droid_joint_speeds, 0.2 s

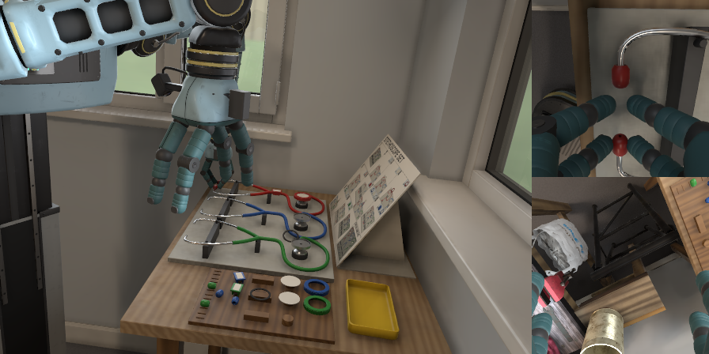R joints 81 17 -67 74 -104 107 144, 535 -68 334, 0 0 -100, 0 100 0, 112, tips 19 -66 131, 19 66 131, -19 66 131, -19 -66 131. L joints -28 110 -76 99 -121 -16 65, 43 587 49, 0 0 -100, 88 47 0, 7, tips 19 12 130, 19 -11 130, -19 -13 131, -19 13 130. Torso joints 845. Base. Camera 868 -474 522, -49 81 -31, 83 54 9

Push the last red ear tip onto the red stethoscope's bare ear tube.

[0.00, 0.00, 0.00, 0.00, 0.00, 0.00, 0.00, 0.00, 0.000, 0.000, 0.000, 0.000, 0.000, 0.000, 0.000, 0.000, 0.000, 0.000, 0.000, 0.000, 0.00, -0.03, 0.02, -0.01, 0.01, 0.03, -0.01, 0.94, 0.000, 0.000, 0.000, 0.000, 0.000, 0.000, 0.000, 0.000, 0.000, 0.000, 0.000, 0.000, 0.000, 0.000, 0.000, 0.00]
